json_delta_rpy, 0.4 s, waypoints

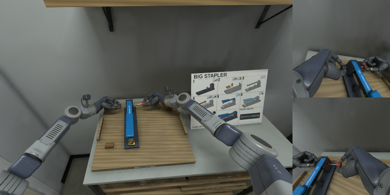R 661 73 84, -18 82 -54, 98 22 0, 4, tips 15 34 124, 16 61 125, 7 45 63, -10 42 56, -22 42 51. L 628 218 84, 21 -87 -44, -97 -23 0, 3, tips 16 -34 124, 16 -58 125, 7 -45 63, -10 -43 56, -22 -42 51. Base. Camera 118 9 611, 75 7 -66, 10 -100 0

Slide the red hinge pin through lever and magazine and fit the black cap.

{"right": {"position": {"x": -2.0, "y": 19.9, "z": 0.0}, "rotation": {"roll": -0.2, "pitch": 0.1, "yaw": 0.2}, "grip": 0.00, "thumb": {"thumb_x": 1.6, "thumb_y": 17.3, "thumb_z": -6.6}, "index": {"index_x": 3.3, "index_y": -17.8, "index_z": -6.3}, "middle": {"middle_x": -0.1, "middle_y": -0.3, "middle_z": 1.2}, "ring": {"ring_x": 0.4, "ring_y": -1.1, "ring_z": 1.2}, "little": {"little_x": 0.7, "little_y": -0.8, "little_z": 0.6}}, "left": {"position": {"x": 0.0, "y": 0.0, "z": -0.1}, "rotation": {"roll": 0.2, "pitch": -0.4, "yaw": -0.1}, "grip": 0.00, "thumb": {"thumb_x": 1.4, "thumb_y": -18.8, "thumb_z": -6.9}, "index": {"index_x": 3.0, "index_y": 18.1, "index_z": -7.6}, "middle": {"middle_x": 0.0, "middle_y": 0.0, "middle_z": 0.2}, "ring": {"ring_x": -0.1, "ring_y": -0.3, "ring_z": -0.1}, "little": {"little_x": 1.1, "little_y": 1.6, "little_z": 0.3}}, "base": {"forward": -0.4, "left": 0.0, "turn_left": 0.0}}
